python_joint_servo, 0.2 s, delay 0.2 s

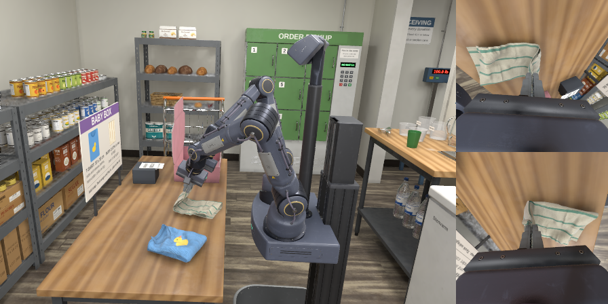R joints -38 21 -7 116 -36 35 -26, 431 -36 107, 39 12 -91, -92 16 -37, 2. L joints 9 23 33 114 -25 32 -67, 447 44 106, 28 -42 -87, 92 -16 37, 3. Torso joints 416. Base. Camera 251 1308 666, 3 -95 -30, -100 -4 4
right.servo_j([-0.668, 0.365, -0.122, 2.024, -0.628, 0.604, -0.449])
right.gripper.move(0.002)
left.servo_j([0.158, 0.398, 0.580, 1.986, -0.433, 0.555, -1.173])
left.gripper.move(0.003)
torso.move(0.416)
base.move(0.000, 0.000, 0.000)

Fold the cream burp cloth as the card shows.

right.servo_j([-0.810, 0.359, -0.205, 2.146, -0.784, 0.514, -0.223])
right.gripper.move(0.000)
left.servo_j([0.163, 0.348, 0.553, 2.117, -0.474, 0.417, -1.147])
left.gripper.move(0.000)
